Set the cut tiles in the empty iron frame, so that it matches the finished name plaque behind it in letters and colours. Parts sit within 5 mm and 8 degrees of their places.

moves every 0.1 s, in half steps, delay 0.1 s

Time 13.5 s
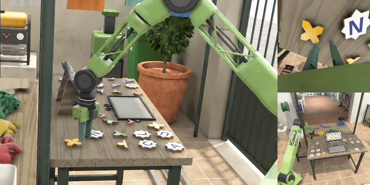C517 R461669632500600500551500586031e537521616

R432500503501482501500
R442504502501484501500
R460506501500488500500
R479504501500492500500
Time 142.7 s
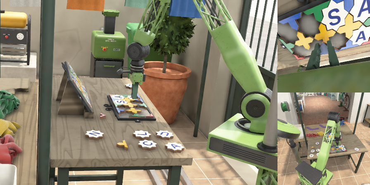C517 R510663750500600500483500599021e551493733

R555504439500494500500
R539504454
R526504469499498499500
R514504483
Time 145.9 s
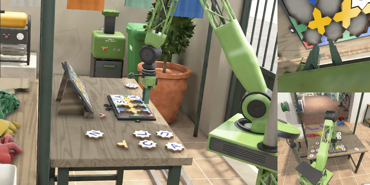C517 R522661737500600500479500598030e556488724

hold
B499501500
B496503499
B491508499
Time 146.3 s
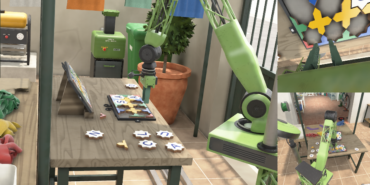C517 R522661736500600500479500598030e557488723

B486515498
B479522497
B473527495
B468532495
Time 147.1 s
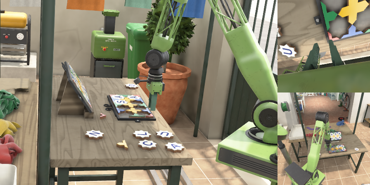C517 R530661710500600500481500598030e564488696

B452547492
B451547492
B449546492
B450546492
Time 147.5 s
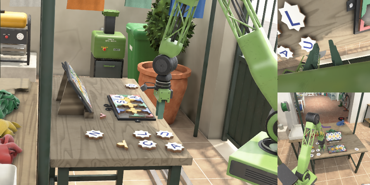C517 R537661684500600500483500599030e571488670

B451545493
B453542493
B456539493
B460535494
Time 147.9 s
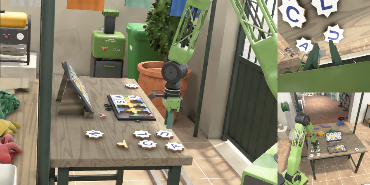C517 R545661659500600500486500599030e578488643

B465531495
B469526495
B475521496
B481517497
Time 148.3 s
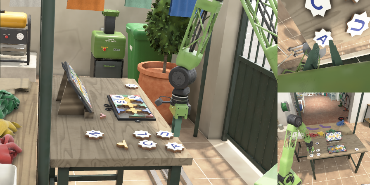C517 R551661640500600500487500599030e584488624

B487511498
B494505499
hold
hold
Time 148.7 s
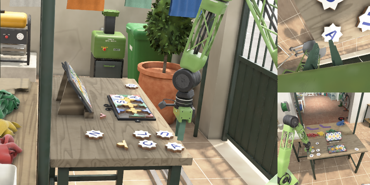C517 R553661633500600500488500599030e586488617

hold
hold
R493502520500500500540
R489506543500502500540
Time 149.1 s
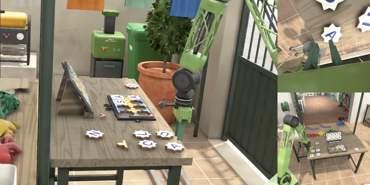C517 R553661634500600500488500599030e585488618

R482510564500502500540
R477510576500502500536
R476512587500502500500
R475512594500504500500
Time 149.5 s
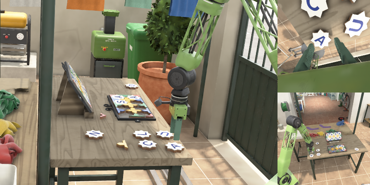C517 R549663646500600500489500599070e584491625

R477512588
R479514577502502501500
R483512557
R490510539
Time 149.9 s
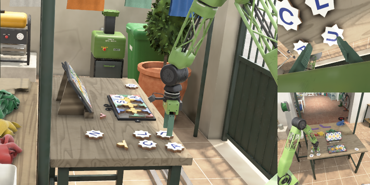C517 R544665665500600499491501600078e583497637

R495504522
R498502509
hold
R500500500500502500500
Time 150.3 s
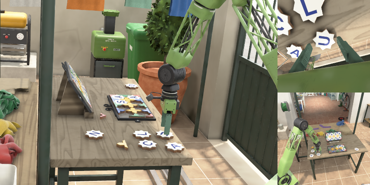C517 R542667671500600500492500600078e582499641

hold
hold
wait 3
R499500502
hold
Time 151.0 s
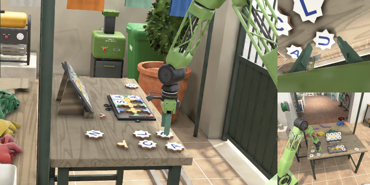C517 R542667671500600500492500600078e582499641

hold
hold
R502516501
R502530501
R500532503
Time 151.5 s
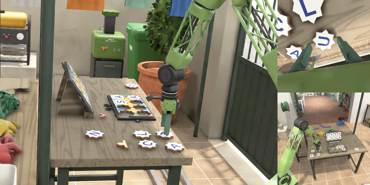C517 R542668671500600500492500600078e581500642

R502522501501500498478
R500512500
R498506499500500500500
hold
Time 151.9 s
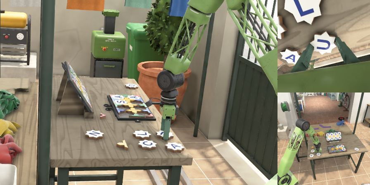C517 R542673671501600500492500600069e578503644

hold
R500484500
R500468503
R497460513500506500500
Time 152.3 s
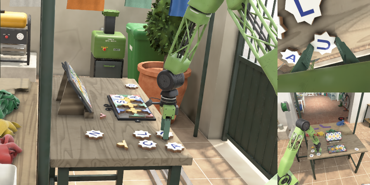C517 R542672671500600500492500600069e579502644

R488466529500514500500
R483474551500522500500
R477480570500526500500
R471490583500530500500
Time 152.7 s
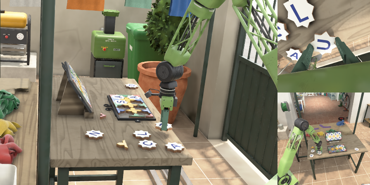C517 R540664680500600500505500600069e584500645

R469496589500536500500
R466500592502536501500
R466500592502536501500
R466500592502536501500
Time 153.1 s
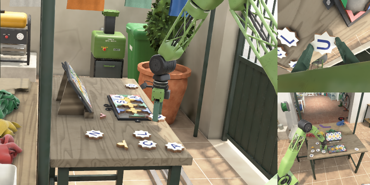C517 R534663697500600499528500596069e583505653

R469500592500536500500
R469500592500536500500
R466500592503536500500
R468500593503536500500
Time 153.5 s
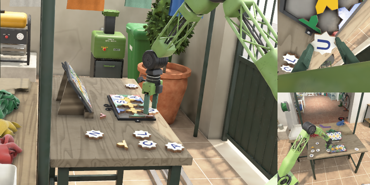C517 R525663720500600499556500583069e580516666

R467502590502534501500
R471504583502532501500
R474506573500530500500
R480506554500524500500
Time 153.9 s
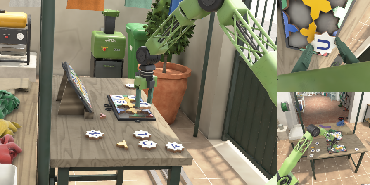C517 R519663737500600500574500568069e578523674

R487506536502516501500
R494502519502508501500
R498500509
hold
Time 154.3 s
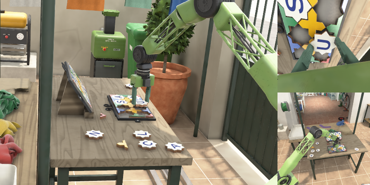C517 R516665746500600500582500557069e577529679

hold
R500500500
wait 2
R500506500
R500512500
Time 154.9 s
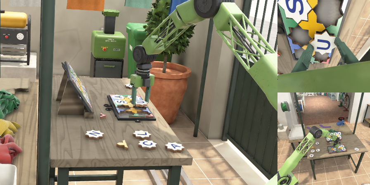C517 R516665746500600500582500557069e577529679

R500518500500498500500
R500518500
R500516500
R500510500
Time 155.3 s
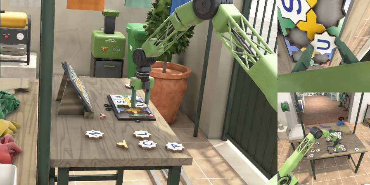C517 R516669746500600500581500558069e576531680

hold
hold
hold
R500500500500500500510
R500500500500500500506
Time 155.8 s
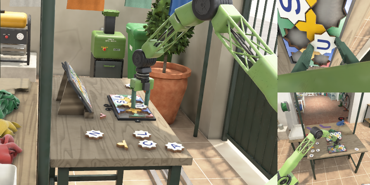C517 R516670746500600500581500558069e575532680

hold
hold
hold
hold
R500482500
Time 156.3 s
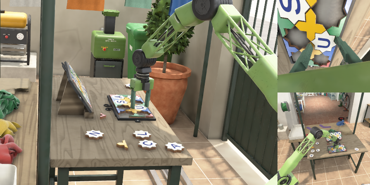C517 R516670746500600500581500558075e575532680

R500468497
R501472480500502500500
R503490460
R502496439500502500500
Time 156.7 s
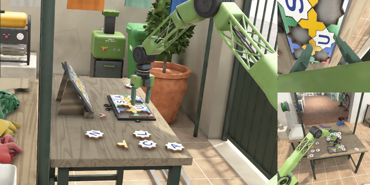C517 R516665743500600500582500557075e576527676

R501498422500504500503
R500500411500506500500
R501500406500506500500
R504498403500504500500
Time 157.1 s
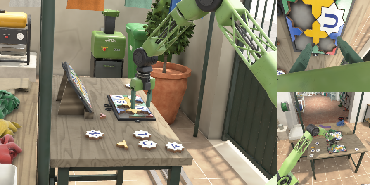C517 R517664725500600500584500555078e575519666

R504500403498504499500
R502500402498506499500
R501500403
R503500405500504500500
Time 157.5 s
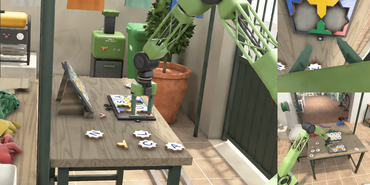C517 R517665707500600500586500552078e574514657

R503500405500506500500
R502500402498506499500
R503502405497504500500
R503504413499504502500
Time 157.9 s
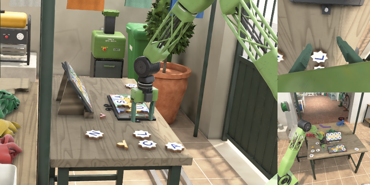C517 R518665685500600501588499548078e573508645

R503508423500504500500
R500510442498504499500
R501508462
R501504480
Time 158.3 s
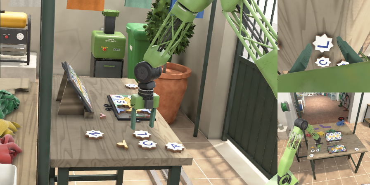C517 R518666669500600500589500546078e570505636

R499502492
hold
R500500500
hold
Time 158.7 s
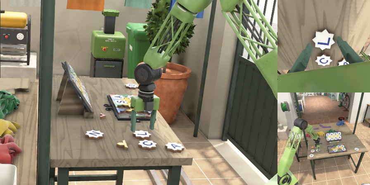C517 R518667666500600500589500545078e570505635

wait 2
R500516500
R500530497
R500530497
R501522498500500500478
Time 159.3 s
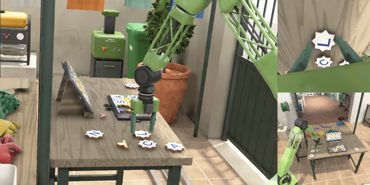C517 R518670666500600500589500546078e568507636

R500514500
R500506500
hold
hold
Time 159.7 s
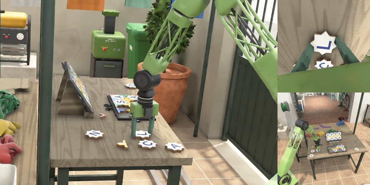C517 R518673666500600500589500546069e566509637

R500500500
hold
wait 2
R500478500
R500458503
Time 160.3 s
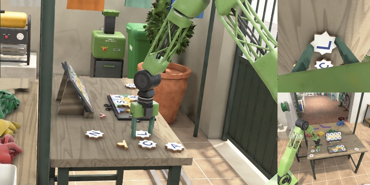C517 R518673666500600500589500546068e566509637

R501456517
R500470537500498500500
R500480561500496500500
R505484578500496500500
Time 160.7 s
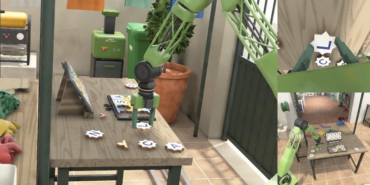C517 R518665671500600500589500547068e571505637

R503494592500494500500
R504498600500494500500
R504500603500494500500
R504500600503494500500
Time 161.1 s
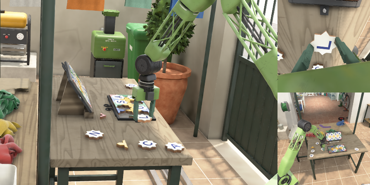C517 R519663692500600499587500550068e574508647

R504500600503494500500
R505502599500494500500
R504504593500494500500
R502504581502494501500
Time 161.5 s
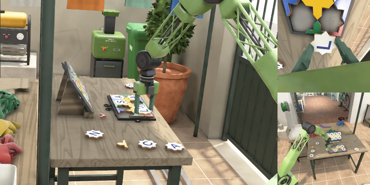C517 R520664714500600499584500554068e577514660

R502506559502496501500
R502506541
R500504521
R501502508500498500500
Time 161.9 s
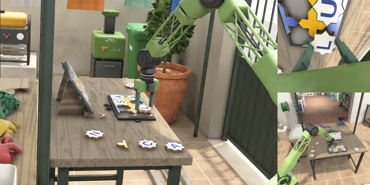C517 R520665726500600500583500556068e578519668

R499498502
hold
hold
hold
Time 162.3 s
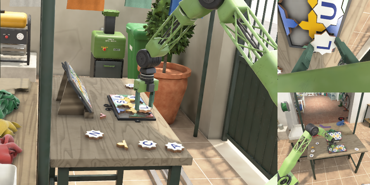C517 R520665726500600500582500557068e578520669

hold
R500506500
R500512500
R500516500
R500516500
R500514500
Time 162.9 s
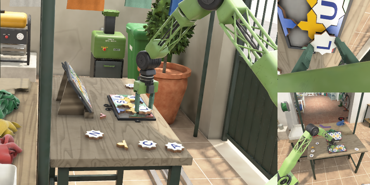C517 R520667726500600500582500557068e577521669

R500510500
hold
hold
hold
